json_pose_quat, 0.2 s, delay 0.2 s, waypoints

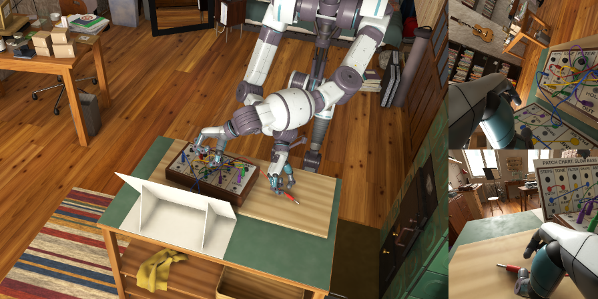R 700 64 835, 26 50 -82, 89 -45 1, 12, tips 24 35 133, 26 81 135, 9 54 93. L 882 -234 1051, 46 -20 -87, 40 92 0, 35, tips 23 -20 140, 23 -96 141, 9 -54 93. Base. Camera 1869 211 2044, -71 -26 -66, -38 92 4
{"right": {"position": [0.700, 0.064, 0.835], "rotation": [0.154, -0.812, -0.503, -0.253], "gripper": 0.012, "thumb": [0.024, 0.035, 0.133], "index": [0.026, 0.081, 0.135], "middle": [0.009, 0.054, 0.093]}, "left": {"position": [0.882, -0.234, 1.051], "rotation": [0.254, 0.197, 0.945, -0.053], "gripper": 0.035, "thumb": [0.023, -0.020, 0.140], "index": [0.023, -0.096, 0.141], "middle": [0.009, -0.054, 0.093]}, "base": [0.000, 0.000, 0.000]}

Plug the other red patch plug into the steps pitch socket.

{"right": {"position": [0.702, 0.073, 0.830], "thumb": [0.024, 0.036, 0.133], "index": [0.025, 0.081, 0.135]}, "left": {"position": [0.883, -0.234, 1.051], "thumb": [0.022, -0.020, 0.140]}}
